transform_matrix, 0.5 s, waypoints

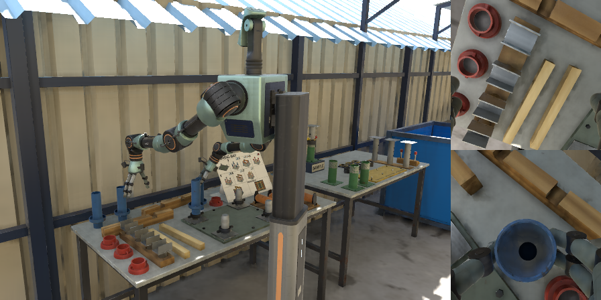R 560 -448 160, 45 25 -85, 49 -87 0, 43, tips 0 -31 146, 12 29 147, -12 29 147. L 620 38 250, 0 0 -100, 0 -100 0, 126, tips 0 75 145, 12 -74 147, -12 -74 147. Base. Camera -504 1378 827, 43 -88 -22, -90 -44 1
right matrix: 0.743 0.493 0.452 0.560 0.422 -0.870 0.254 -0.448 0.519 0.002 -0.855 0.160; gripper: 0.043; thumb: 0.000 -0.031 0.146; index: 0.012 0.029 0.147; middle: -0.012 0.029 0.147
left matrix: 1.000 0.001 -0.003 0.620 0.001 -1.000 0.002 0.038 -0.003 -0.002 -1.000 0.250; gripper: 0.126; thumb: 0.000 0.075 0.145; index: 0.012 -0.074 0.147; middle: -0.012 -0.074 0.147
base: 0.000 0.000 0.000

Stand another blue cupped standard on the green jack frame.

right matrix: 0.728 0.519 0.448 0.555 0.442 -0.855 0.271 -0.445 0.524 0.001 -0.852 0.187; gripper: 0.024; thumb: 0.000 0.001 0.133; index: 0.012 0.005 0.139; middle: -0.012 0.004 0.139
left matrix: 1.000 0.001 -0.001 0.621 0.001 -1.000 0.001 0.038 -0.001 -0.001 -1.000 0.250
